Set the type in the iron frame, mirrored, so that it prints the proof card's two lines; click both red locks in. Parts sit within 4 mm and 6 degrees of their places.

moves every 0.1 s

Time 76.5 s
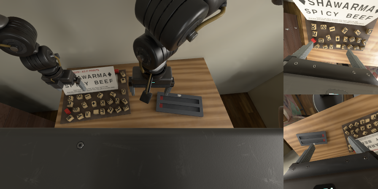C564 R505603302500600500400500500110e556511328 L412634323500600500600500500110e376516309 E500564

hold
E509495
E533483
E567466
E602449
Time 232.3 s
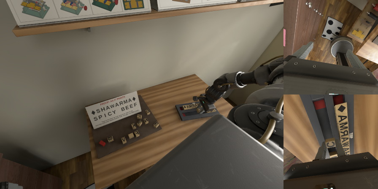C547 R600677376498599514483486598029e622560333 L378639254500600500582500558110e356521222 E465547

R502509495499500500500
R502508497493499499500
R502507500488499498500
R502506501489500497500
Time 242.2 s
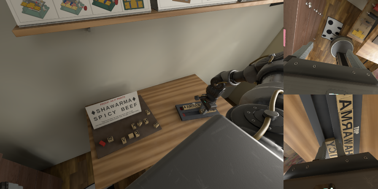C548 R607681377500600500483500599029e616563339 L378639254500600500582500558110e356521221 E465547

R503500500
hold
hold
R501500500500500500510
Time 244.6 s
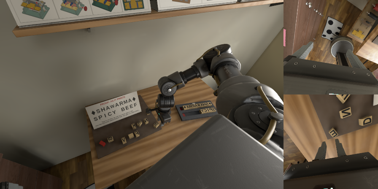C547 R525672348500600500466500594030e577568363 L378639254500600500582500558110e356521222 E465547

R435500477499496500500
R434499477500496500500
R436500477500496500500e426506503
R441501478500496500500
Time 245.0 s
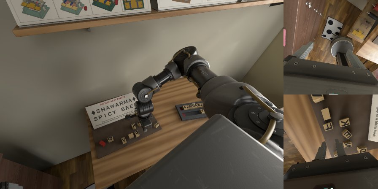C548 R498671338500600500461500592030e547572366 L378639254500600500582500558110e356521221 E465547

R448502481500497500500
R459504485500498500500
R470507489500498500500
R485510495
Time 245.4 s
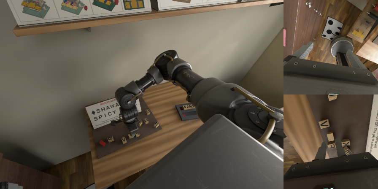C547 R483674333501600500458500591030e527575363 L378639254500600500582500558110e356521222 E465547

R494510498
R500507500
hold
hold
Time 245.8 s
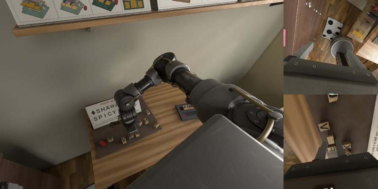C547 R482676333500600500458500591030e525577362 L378639254500600500582500558110e356521221 E465547

hold
hold
R500507500
R501514500
R501515500
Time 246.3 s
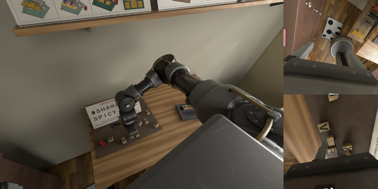C547 R482679333501600500458500591030e526579362 L378639254500600500582500558110e356521221 E465547

R501512500
R500507500
R500503500500500501483
R499501500
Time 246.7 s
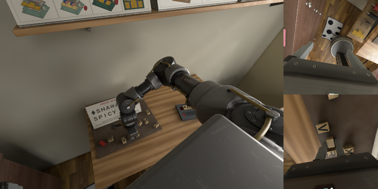C547 R482682333500600500458500591022e526581361 L378639254500600500582500558110e356521221 E465547

R500501500
hold
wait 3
R500498497
R500496495
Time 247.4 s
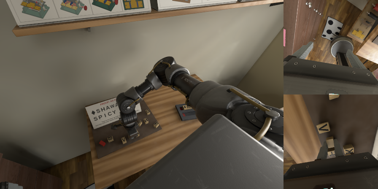C547 R482682332500600500458500591021e526581361 L378639254500600500582500558110e356521221 E465547

R499497493
R499501492
R500503494
R500504498
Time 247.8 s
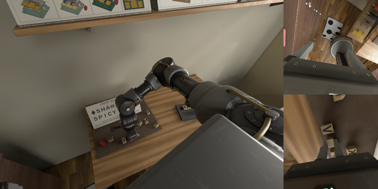C547 R482682330500600500458500591021e525582361 L378639254500600500582500558110e356521222 E465547

R500502500
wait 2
R500501500500500500510
R500500500500500500509
hold
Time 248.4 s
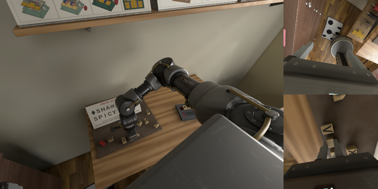C547 R482682330500600500458500591021e525582361 L378639254500600500582500558110e356521222 E465547

R500499500
R500494500
R500488500500501500500
R500482500500506500500
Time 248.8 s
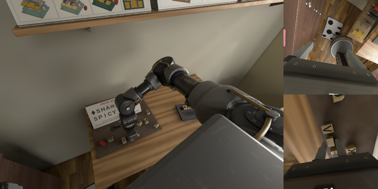C547 R482680330500600500458500591030e525581361 L378639254500600500582500558110e356521221 E465547

R501478500500513500508
R500480500500525500500
R500486500500536499500e500493502
R501493500499545499500e501497501
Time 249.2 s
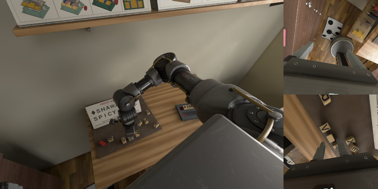C547 R482672330500600500490500599038e525577362 L378639254500600500582500558110e356521222 E465547

R500496500500549500500e502502500
R500498500500552500500e502505499
R500500500500552500500e498498500
R500502500500548500500
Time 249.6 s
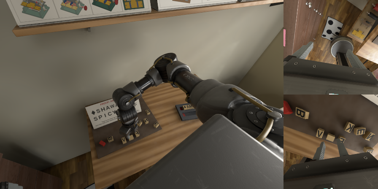C547 R482671330500600500557500582038e526577362 L378639254500600500582500558110e356521221 E465547

R500503500500541500500
R500505500500532500500
R500507500500524500500
R501509500500514500500e499505498
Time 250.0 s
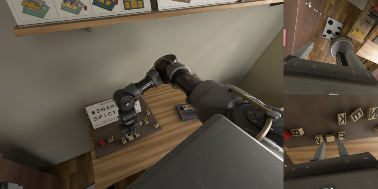C547 R482673330500600500589500546038e527580362 L378639254500600500582500558110e356521221 E465547

R501509500
R500506500
R500503499
hold
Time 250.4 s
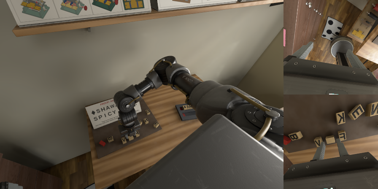C547 R482676330500600500591500542038e526581362 L378639254500600500582500558110e356521221 E465547

hold
hold
R499507499
R499514499
R500515499
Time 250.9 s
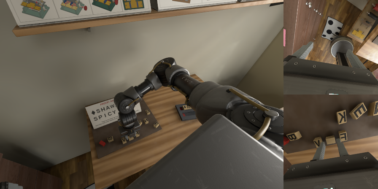C547 R482679329500600500591500543038e526583361 L378639254500600500582500558110e356521222 E465547

R500511500
R500507499500499500500
R500504500500499500483
R500501500500500500500
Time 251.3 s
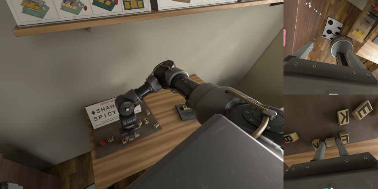C547 R482682329500600500590500543037e526585360 L378639254500600500582500558110e356521221 E465547

R500501500
hold
hold
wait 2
R500494500
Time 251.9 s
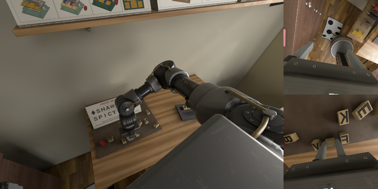C547 R482682329500600500590500543029e526585360 L378639254500600500582500558110e356521222 E465547

R500487500
R503477501500501500500
R510471504500504500500
R526474510499512501500
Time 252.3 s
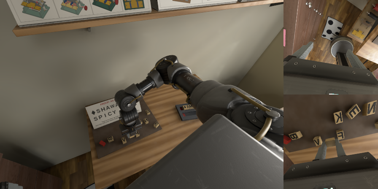C547 R483674330500600500591500541029e528580362 L378639254500600500582500558110e356521221 E465547

R542482517499519501500
R556491522499524501500
R562496525499527502500e576490503
R564500525500528502500e581490497
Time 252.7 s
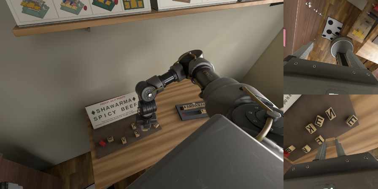C548 R506669339497600500600503505029e553575365 L377639254500600500582500558110e356521221 E465547

R564500525500529502500e583490489
R564500525500528502500e579490481
R564500525501528502500e576487476
R563500525501528502500e569484472
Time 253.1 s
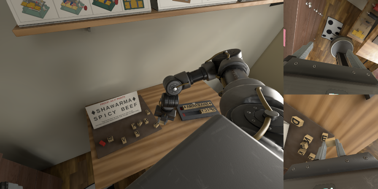C547 R532669349494600502594506466029e586571359 L378639254500600500582500558110e356521221 E465547

R564500525501529502500
R564500526501528502500
R564500526502528501500
R563500525502528501500
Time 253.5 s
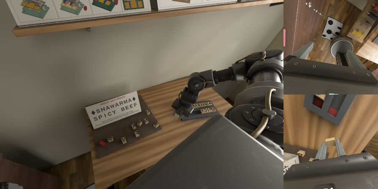C547 R558669360494600506573509432029e609564345 L377639254500600500582500558110e356521221 E465547

R562500525502528501500
R564500525502529502500
R562500524502528501500
R558500523502526501500
